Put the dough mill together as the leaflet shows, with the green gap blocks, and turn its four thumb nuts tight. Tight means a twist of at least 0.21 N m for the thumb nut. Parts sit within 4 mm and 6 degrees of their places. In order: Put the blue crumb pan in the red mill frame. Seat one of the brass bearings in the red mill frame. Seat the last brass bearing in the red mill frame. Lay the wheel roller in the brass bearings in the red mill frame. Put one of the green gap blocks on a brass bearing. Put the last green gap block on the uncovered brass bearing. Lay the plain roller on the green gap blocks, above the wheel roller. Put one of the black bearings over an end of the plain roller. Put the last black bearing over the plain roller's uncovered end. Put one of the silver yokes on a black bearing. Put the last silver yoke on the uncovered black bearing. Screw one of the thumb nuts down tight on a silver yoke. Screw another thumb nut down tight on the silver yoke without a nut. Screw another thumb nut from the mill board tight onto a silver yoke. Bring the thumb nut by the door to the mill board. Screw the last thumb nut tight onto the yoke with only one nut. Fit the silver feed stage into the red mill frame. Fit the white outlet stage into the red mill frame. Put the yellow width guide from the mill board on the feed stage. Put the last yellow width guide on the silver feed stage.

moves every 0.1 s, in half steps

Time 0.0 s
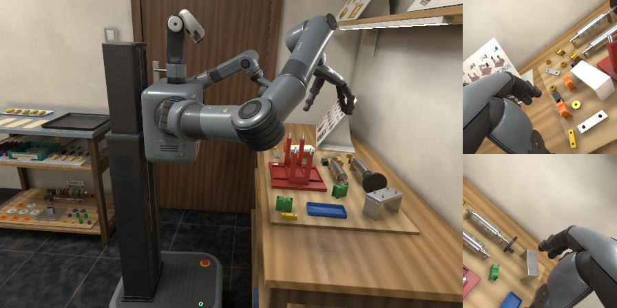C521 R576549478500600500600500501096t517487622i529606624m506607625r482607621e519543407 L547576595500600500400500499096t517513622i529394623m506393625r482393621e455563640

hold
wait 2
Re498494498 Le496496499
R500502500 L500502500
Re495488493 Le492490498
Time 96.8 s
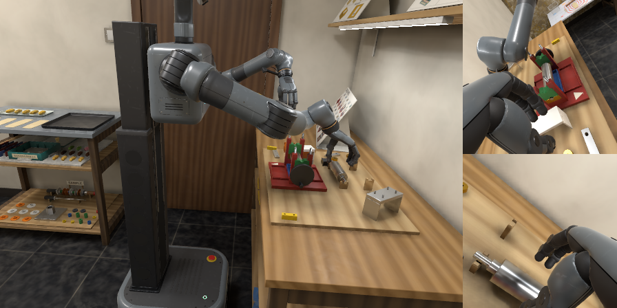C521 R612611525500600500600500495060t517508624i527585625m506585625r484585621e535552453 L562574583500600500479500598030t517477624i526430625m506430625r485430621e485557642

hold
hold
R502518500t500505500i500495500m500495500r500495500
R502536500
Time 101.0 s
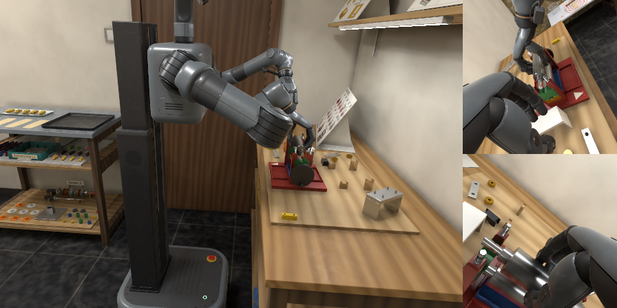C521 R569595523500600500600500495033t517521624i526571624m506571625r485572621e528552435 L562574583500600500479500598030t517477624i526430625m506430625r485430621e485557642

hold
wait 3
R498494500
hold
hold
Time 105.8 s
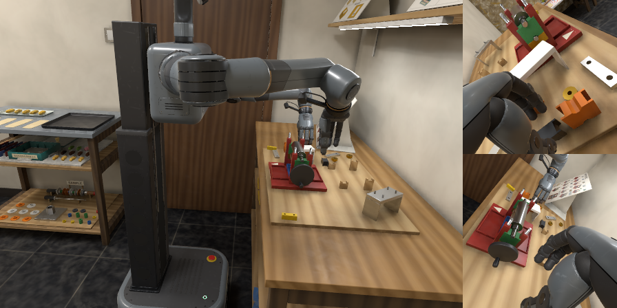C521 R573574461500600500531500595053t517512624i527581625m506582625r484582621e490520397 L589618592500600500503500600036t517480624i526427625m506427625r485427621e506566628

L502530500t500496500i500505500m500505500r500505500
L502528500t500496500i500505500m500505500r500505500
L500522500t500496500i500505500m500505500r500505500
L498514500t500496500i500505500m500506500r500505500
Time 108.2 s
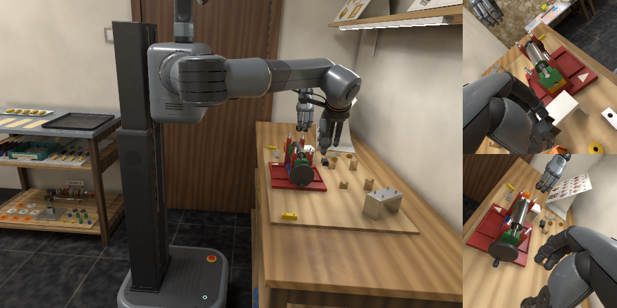C521 R573574461500600500531500595053t517512624i527581625m506582625r484582621e490520397 L580591573500600500506500600018t518472623i525437624m506439625r486441621e506563631

L459454402500506500500
L459454402498506502500
L460456407498504502500t500484496
L464460414500504500500
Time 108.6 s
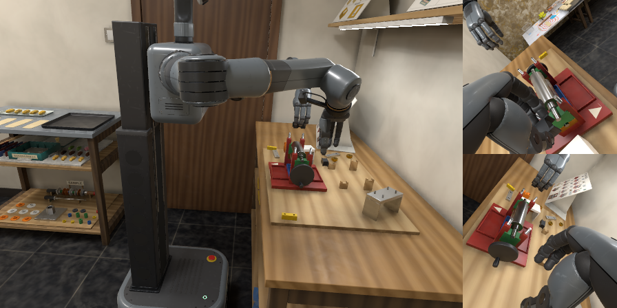C521 R573574461500600500531500595053t517512624i527581625m506582625r484582621e490520397 L572581553500600500509500600018t517472623i525437624m506439625r486441621e510563627

L470472432500504500500
L479488450
L488508473498502502500
L494522488
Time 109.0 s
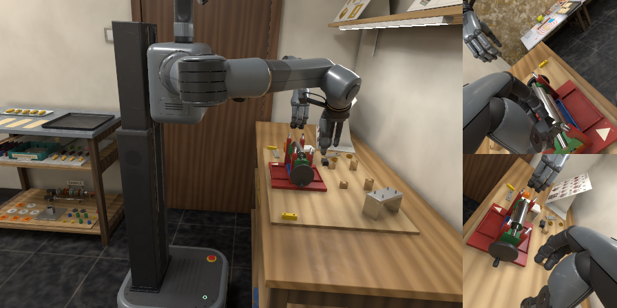C521 R573574461500600500531500595053t517512624i527581625m506582625r484582621e490520397 L568580544500600500511500599018t517472624i525437624m506439625r486441621e514564624

L498518498
hold
hold
R500500500
hold
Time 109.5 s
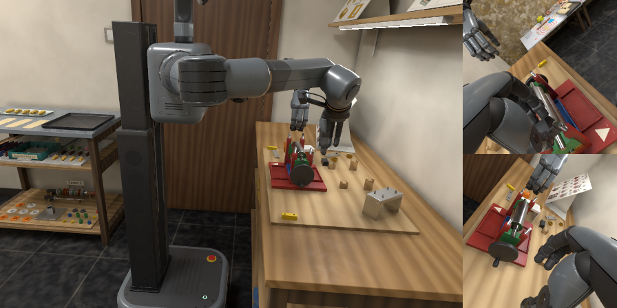C521 R573574461500600500531500595053t517512624i527581625m506582625r484582621e490520397 L568581543500600500512500599018t517472624i525437624m506439625r486441621e513565624

L499502496501506496500
L500504492502510492500
L499514494501508494500
L500524498
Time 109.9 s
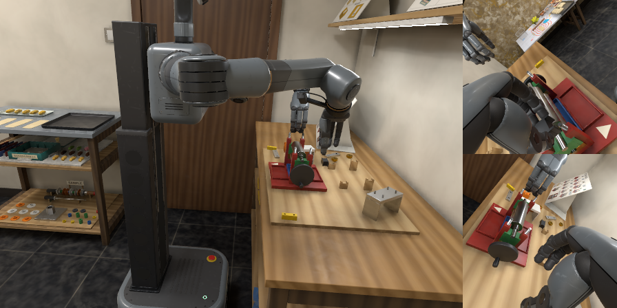C521 R573574461500600500531500595053t517512624i527581625m506582625r484582621e490520397 L568583542503600501517499599018t517472624i525437624m506439625r486441621e514565623

L500532500
L500534500
L500532502
L500528500
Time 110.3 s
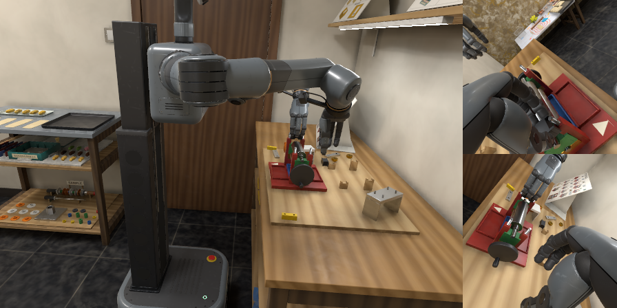C521 R573574461500600500531500595053t517512624i527581625m506582625r484582621e490520397 L568590542503600500517499599018t517472624i525437624m506439625r486441621e512567623

L500526500
L500522500
L500512502
L500504500
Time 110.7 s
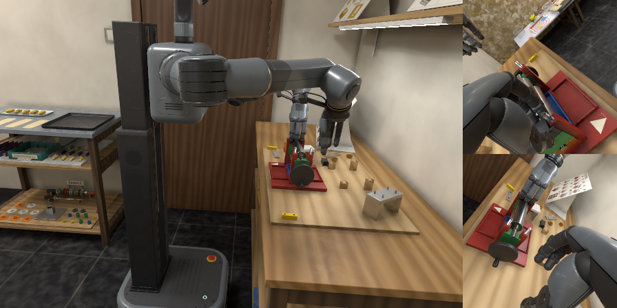C521 R573574461500600500531500595053t517512624i527581625m506582625r484582621e490520397 L568594542503600500517499599018t517472624i525437624m506439625r486441621e510568623

hold
L500500500
R500498500 Lt500488497i500506499m500504498
R500488500 Lt500496499i500502499m500501499r500501500
R500474500 L500498500t500501500i500499500m500499500r500499500
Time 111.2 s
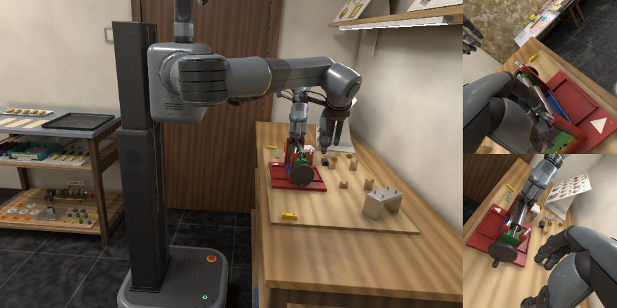C521 R573572461500600500531500595053t517512624i527581625m506582625r484582621e490520397 L568594542503600500517499599019t517473624i525437624m506438625r486440622e510569623

R500458500 L500496500t500501500i500499500r500498500
R500448500 L500492502t500502500i500498500m500498500r500498500
R500454500 L500480502t500502500i500498500m500497500r500497500
R498468502 L499464506t500505500i501494500m500493500r499494500
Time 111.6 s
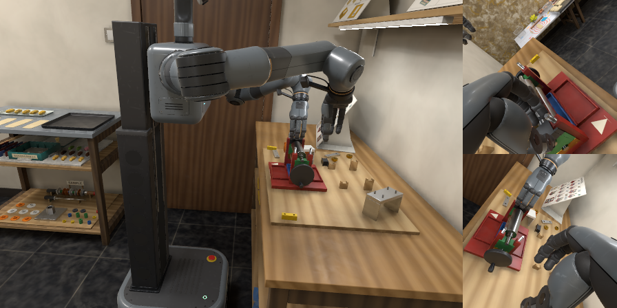C521 R573563461500600500531500595053t517512624i527581625m506582625r484582621e490517397 L568591542504600500517499599024t517476624i525434624m506436625r486437622e511568623

R500482500 L497448524500494500500t500502500i500495500m500493500r499491499
R500494500 L496438546500488500500
L496436573500482502500
L493438595500478502500t500499500r500499500
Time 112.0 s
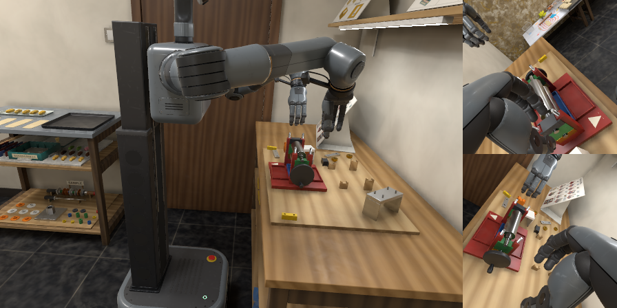C521 R573561461500600500531500595053t517512624i527581625m506582625r484582621e490517397 L567578555503600501506499600031t517477624i526430624m506429625r485429621e508563629

L493438605500476502500
L492438607500474502500
L493438605500474502500
L494438605500476502500
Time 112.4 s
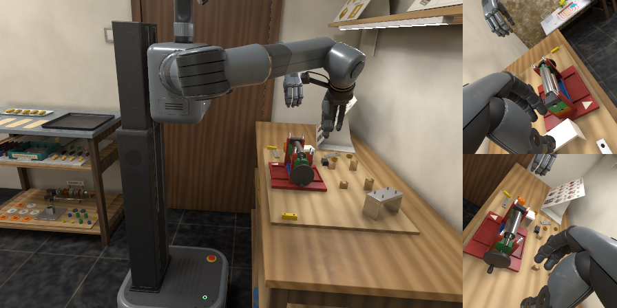C521 R573561461500600500531500595053t517512624i527581625m506582625r484582621e490517397 L566565578503600500487500599031t517477624i526430624m506429625r485430621e496557638

L494438605500476502500
L494438607502474502500
L494438607502474502500
L496440606500474502500e471466520
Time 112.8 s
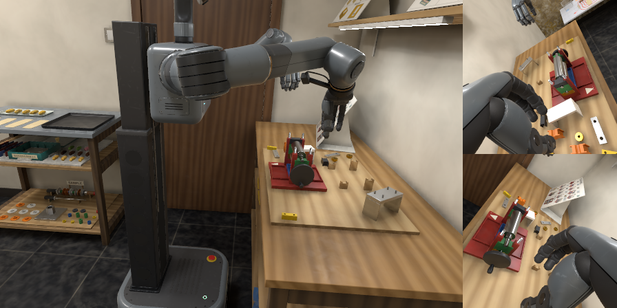C521 R573561461500600500531500595053t517512624i527581625m506582625r484582621e490517397 L565552600502600500469501595031t517477624i526430624m506429625r485430621e489552643

L497444596500476502500e475454521
L495450583500480502500e478458517
Re500492500 L496462561500486502500e485464513
L499476541502490502500e485464511
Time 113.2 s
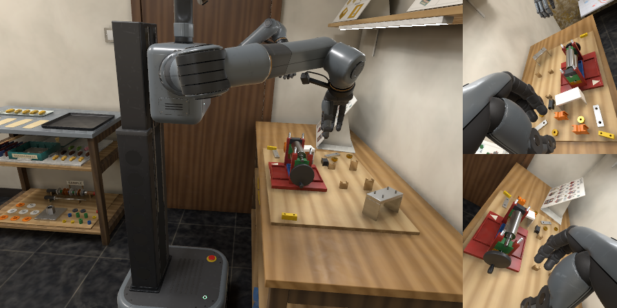C521 R573561461500600500531500595053t517512624i527581625m506582625r484582621e490516397 L564543617500600499456501590031t517477624i526430624m506429625r485430621e484544646

L499488520e488474508
Le495488503
hold
hold
hold
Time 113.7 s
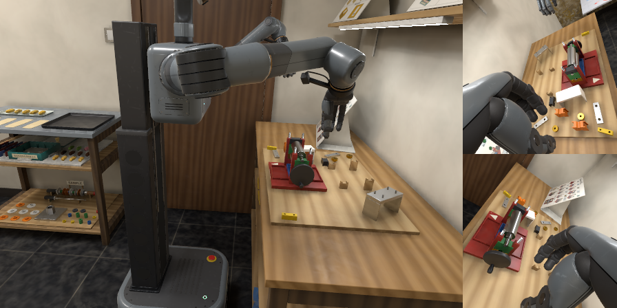C521 R573561461500600500531500595053t517512624i527581625m506582625r484582621e490516397 L564542618500600500455500589031t517477624i526430624m506429625r485430621e482541647

hold
L500500500
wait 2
R502500500
R505502503502502502500
R514502509501506504500
R523502517500512508500
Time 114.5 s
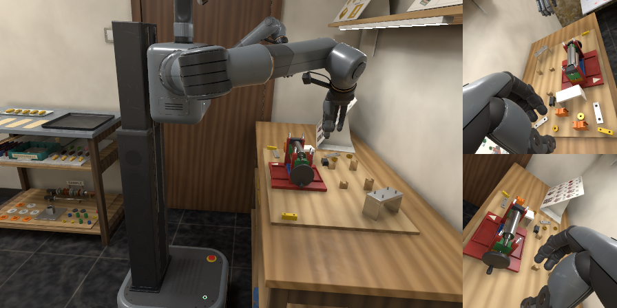C521 R574562462499600501533500594053t517512624i527581625m506582625r484582621e492517398 L564542618500600500455500589031t517477624i526430624m506429625r485430621e482541647

R533504526502516511500
R541506536501520513500
R547506546501524515500
R553506557498528516500
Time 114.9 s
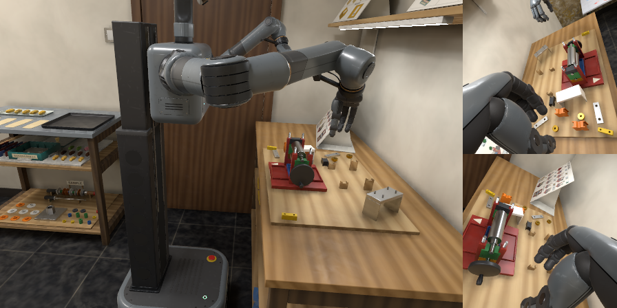C521 R583563469489599502546503589053t517512624i527581625m506582625r484582621e502521402 L564542618500600500455500589031t517477624i526430624m506429625r485430621e482541647

R558508571498532518500
R559510583496534520500
R558512597492538517500e584518572 Le500500500
R557510609489540514500e583514585
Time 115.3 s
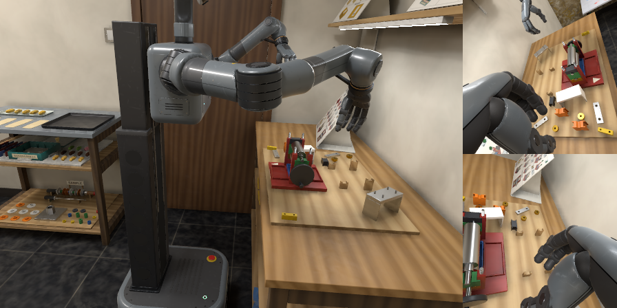C521 R595565486475597503566515574053t517512624i527581625m506582625r484582621e520525414 L564542618500600500455500589031t517477624i526430624m506429625r485430621e482541647

R551508618487542511500e577506593
R545506625486544507500
R538504630485544501500
R532500630485542495500
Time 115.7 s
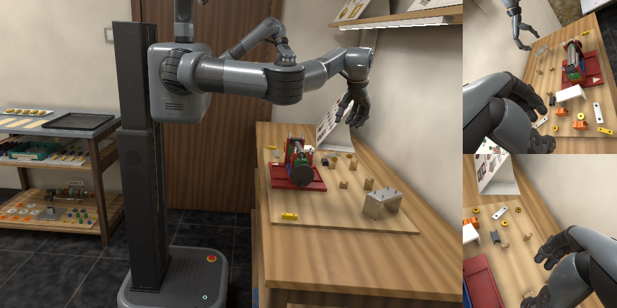C521 R605566512469595502584526548053t517512624i527581625m506582625r484582621e535524436 L564542618500600500455500589031t517477624i526430624m506429625r485430621e482541647

R524496629486542491500
R515494622487540485500
R509490615490538479500
R505488604493534476500
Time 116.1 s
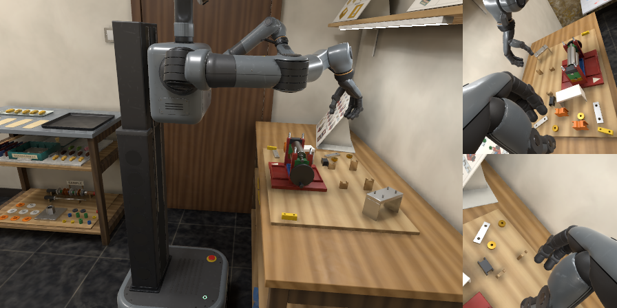C521 R609565539478598500596521519053t517512624i527581625m506582625r484582621e542521460 L564542618500600500455500589031t517477624i526430624m506429625r485430621e482541647

R500486592495530476500
R496486579497524477500
R496488565499518479500
R495490550500514484500
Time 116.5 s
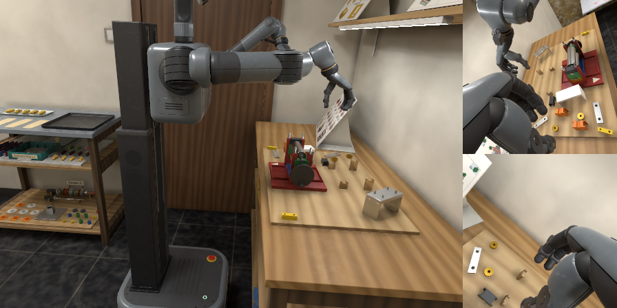C521 R610563556494600500600506500053t517512624i527581625m506582625r484582621e541519477 L564542618500600500455500589031t517477624i526430624m506429625r485430621e482541647

R494492534501510488500
R496494518
hold
hold
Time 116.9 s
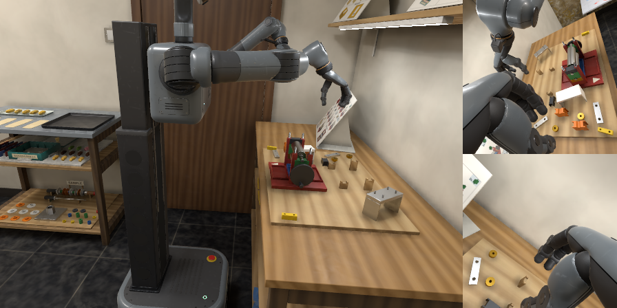C521 R609561561500600500600500496053t517512624i527581625m506582625r484582621e540519481 L564542618500600500455500589031t517477624i526430624m506429625r485430621e482541647

hold
hold
R500516500t500504500i500496500m500496500r500496500
R500536500i500498500m500498500r500495500
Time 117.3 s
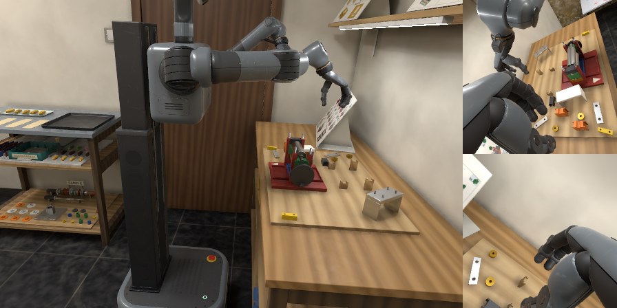C521 R609563561500600500600500496052t517513624i527580625m506581625r484581621e541520481 L564542618500600500455500589031t517477624i526430624m506429625r485430621e482541647

R500564500t501514498i499492499m500496499e500522498
R502586500t500502500i500498500m500497500
R502604500t500509499i500494500m500495499
R502614500t499496501i500501501m500499500
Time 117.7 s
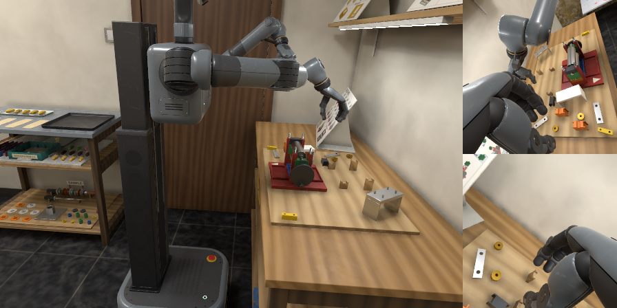C521 R609580561499600500600501496039t517521623i526575624m506576624r485577621e540527481 L564542618500600500455500589031t517477624i526430624m506429625r485430621e483541647

R500618500e491554510
R500616500e488554516
R502608498e485552519
R502596500500500498500e483546521
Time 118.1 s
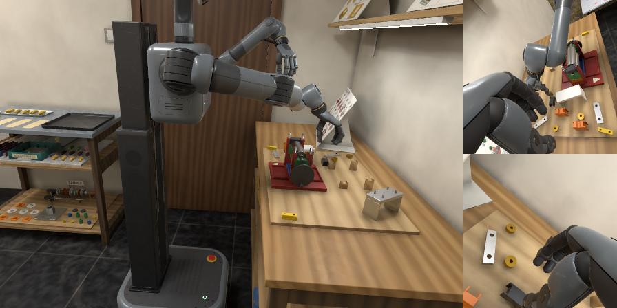C521 R610605561499600500600501496042t517518624i526576625m506577624r485577621e538539485 L564542618500600500455500589031t517477624i526430624m506429625r485430621e482541647

R500572500
R500546500
R500522500
hold
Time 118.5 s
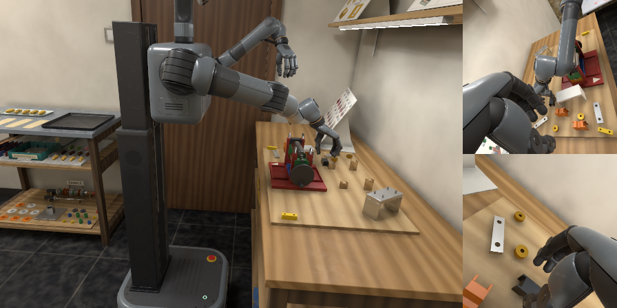C521 R610616561500600500600500496042t517518624i526576625m506577624r485577621e535544488 L564542618500600500455500589031t517477624i526430624m506429625r485430621e482541647

hold
hold
R498512498t500506500i499494500m500495501r500495500e501496504
R498524498500502500500e498496510
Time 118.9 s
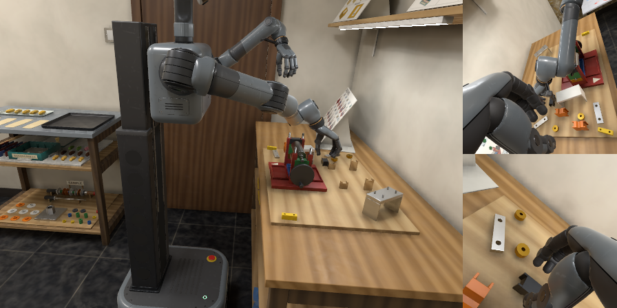C521 R610618561500600500600500496037t517520624i526573625m506574625r485574621e535544488 L564542618500600500455500589031t517477624i526430624m506429625r485430621e482541647

R498530500i499494500m500495500r500495500e495504515
R500528500t500505500i499494500m500494500r500495500
R500522500t500505500i499494500m500494500r500495500
R500514500t500505500i499493500m500494500r500495500
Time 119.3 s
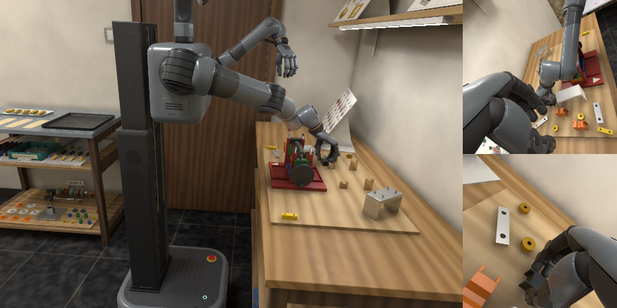C521 R609623561500600500600500495024t517526624i525566625m506567625r486568621e534546491 L564542618500600500455500589031t517477624i526430624m506429625r485430621e482541647

Rt500505500i499493500m500494500r500495500
Rt500501500m500494500r500495500
Rt500502499i500497499m500499499r500495500
Rt501509498i500495498m500499499r501492500
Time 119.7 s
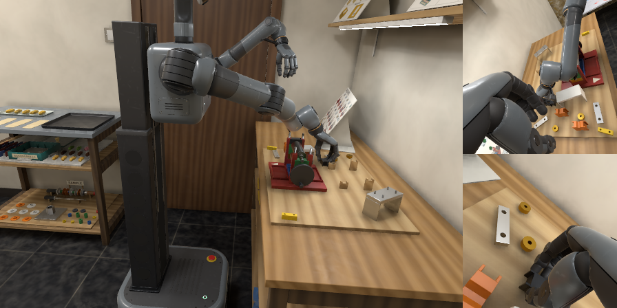C521 R610623561500600500600500495020t516526624i525562625m506563625r486563621e534546491 L564542618500600500455500589031t517477624i526430624m506429625r485430621e482541647

Rt502516496i499493497m500498498
Rt502519495i499490497m500496498r500498499
Rr500497499
Ri499489497
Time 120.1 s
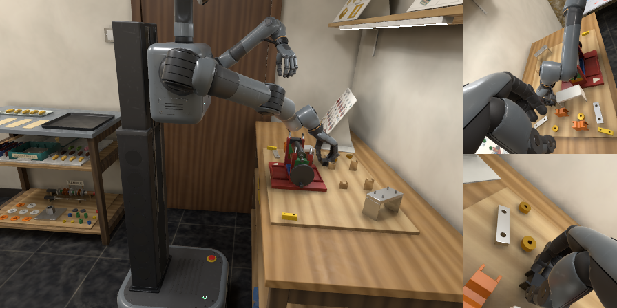C521 R610624561500600500600500495018t517528624i525562625m506563624r486561621e534546491 L564542618500600500455500589031t517477624i526430624m506429625r485430621e482541647

R500496500r500497499
R498488500
R500474500
R500460498
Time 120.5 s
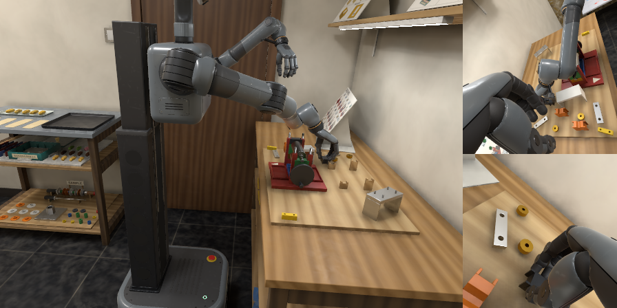C521 R610620561500600500600500495018t517528624i525562625m506563624r486561621e535545490 L564542618500600500455500589031t517477624i526430624m506429625r485430621e482541647

R495438495500494500500
R489418485500488500500
R477420466500476500500
R466432449500462500500
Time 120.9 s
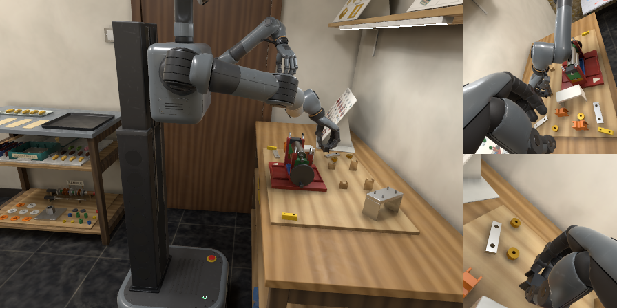C521 R606604556501600500600499508018t517528624i525562625m506563624r486561621e540537477 L564542619500600500455500589031t517477624i526430624m506429625r485430621e482541647

R456448433500450502500
R447458424500442502500
R444462420500438502500
R442464419498438502500e474452381
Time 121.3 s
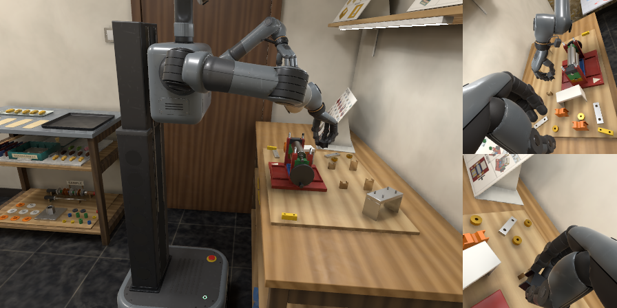C521 R595595540501600500588499548018t517528624i525562625m506563624r486561621e540529449 L564542618500600500455500589031t517477624i526430624m506429625r485430621e482541647

R442464419498438502500e463446391
R444464422500438502500t500517495m500497499e456442404
R444462422500438502500
R444466420500438502500
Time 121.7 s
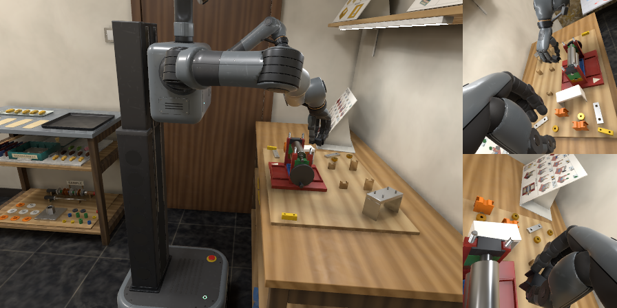C521 R583587523501600500558500582018t516528624i525562625m506563624r486562621e531517428 L564542618500600500455500589031t517477624i526430624m506429625r485430621e482541647

R444464420500438502500
R446464422500440502500
R449466427500444502500
R453472434500448502500
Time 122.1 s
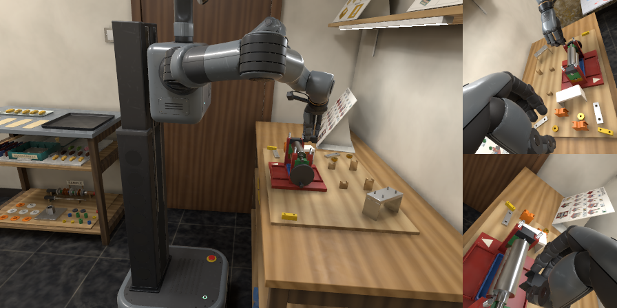C521 R572580507501600500519499598018t516528624i525562625m506563624r486562621e519509415 L564542618500600500455500589031t517477624i526430624m506429625r485430621e482541647

R462480448500458502500
R472492463499470504500
R484510478497482503500
R494524490498492502500
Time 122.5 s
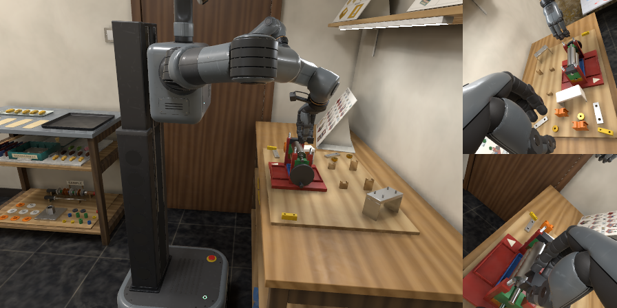C521 R567580500500600500500500600018t516528624i525562625m506563624r486562621e514511411 L564542618500600500455500589031t517477624i526430624m506429625r485430621e482541647

R498520498
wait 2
R500500500
hold
R497502503502504500500
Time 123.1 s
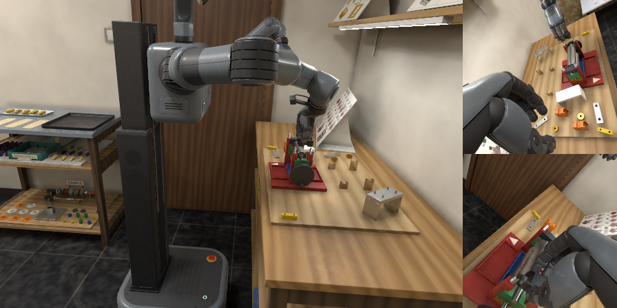C521 R567581500500600500499500600018t516528624i525562625m506563624r486562621e514512411 L564542618500600500455500589031t517477624i526430624m506429625r485430621e482541647

R495504505502508502500
R495514503
R498524502
R500534500e505506503
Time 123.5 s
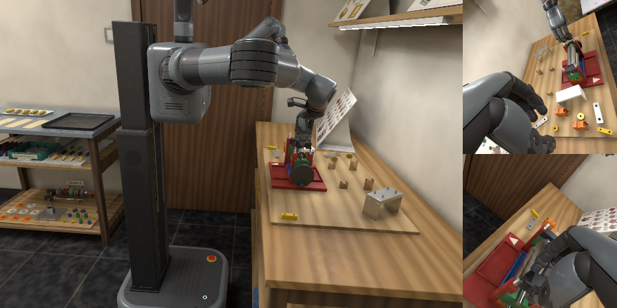C521 R566584501499600500503500600018t516528624i525562625m506563624r486562621e514513411 L564542618500600500455500589031t517477624i526430624m506429625r485430621e482541647

R502534500
R500530500
R498528500
R498526500
